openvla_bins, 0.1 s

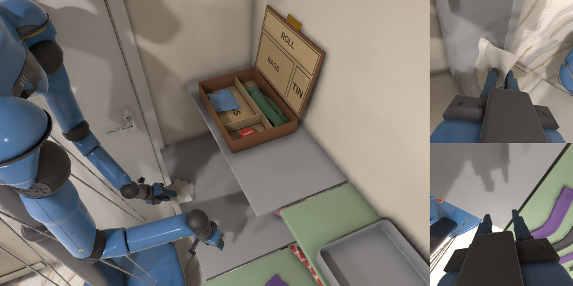R -1 378 1108, 25 58 78, 89 18 -42, 46. L -199 247 1371, 68 24 69, -62 69 37, 22. Base. Camera 1196, -5 -65 -75

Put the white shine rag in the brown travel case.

128 128 128 128 128 128 126 128 127 128 128 128 128 44 128 128 128
